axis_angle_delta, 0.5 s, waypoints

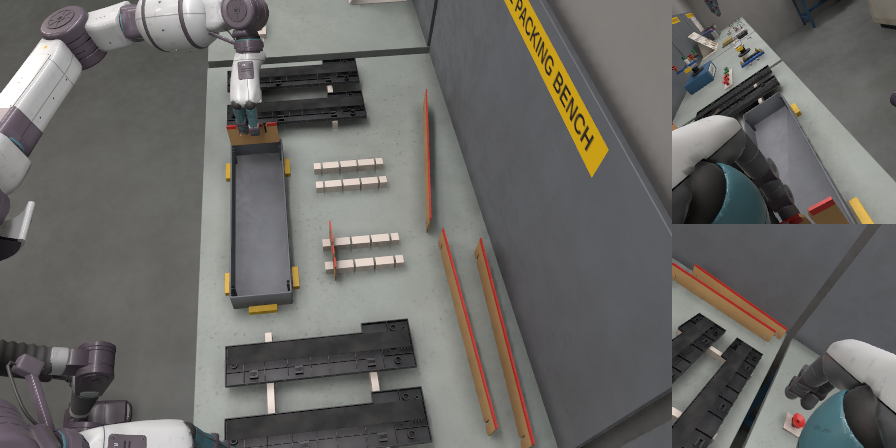R 559 -332 301, 0 0 -100, 100 0 0, 119, tips 21 -14 152, 30 130 154, 6 130 155. L 644 444 133, -1 -5 -100, -1 100 -5, 0, tips 21 -48 153, 30 -65 154, 6 -67 154. Base. Camera 749 -494 1048, 6 57 -82, 99 -11 0

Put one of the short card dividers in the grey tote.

right position: 0.0 0.0 0.0; rotation: -0.98 -0.17 0.01 0.1; thumb: 0.0 0.0 0.0
left position: 0.3 0.1 -1.7; rotation: 0.08 0.80 0.60 2.7; thumb: 0.0 -1.2 -0.4; index: 0.0 0.9 -0.4; middle: 0.0 0.4 -0.2
base: 0.0 0.0 0.0
